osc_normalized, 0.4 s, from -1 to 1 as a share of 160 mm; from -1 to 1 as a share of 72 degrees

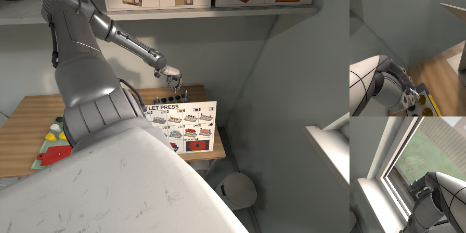R 545 -240 679, 0 0 -100, 100 0 0, 104, tips 9 -10 133, 25 112 135, 7 113 135, -11 113 131. L 442 618 207, 0 -1 -100, -96 28 0, 10, tips 16 -37 134, 26 -63 135, 6 -63 135, -12 -47 60. Base. Head 58 53. Camera 95 65 789, 32 51 -80, 84 -54 0

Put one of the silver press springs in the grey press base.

[0.000, 0.000, 0.000, 0.000, 0.000, 0.000, -1.00, 0.000, 0.000, 0.000, 0.000, 0.000, 0.000, 0.000, 0.000, 0.000, 0.000, 0.000, 0.000, 0.496, 0.125, -0.152, 0.003, -0.004, -0.017, 1.00, 0.000, 0.011, 0.000, 0.000, 0.000, 0.000, 0.000, -0.007, 0.001, 0.000, 0.000, 0.000, 0.000, 0.000, 0.000, 0.000, 0.000]
